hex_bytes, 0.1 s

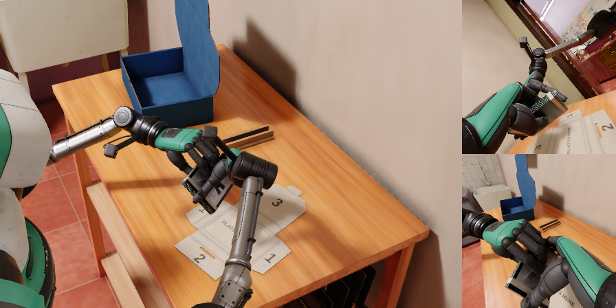R -41 798 917, -59 78 21, 37 3 93, 96, tips 15 -19 120, 21 113 120, 4 112 123, -13 111 119, -28 104 102. L -46 788 913, 62 69 -37, -58 72 38, 13, tips 16 -28 125, 22 -57 125, 4 -56 125, -12 -54 121, -27 -54 109. Camera 924, 0 62 78, 100 0 0

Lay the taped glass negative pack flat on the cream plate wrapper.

800800800800800800000800800800800800800800800800800800800800800800800800800800800800D6980081E7FD8008008008007F08008008008008017F4800
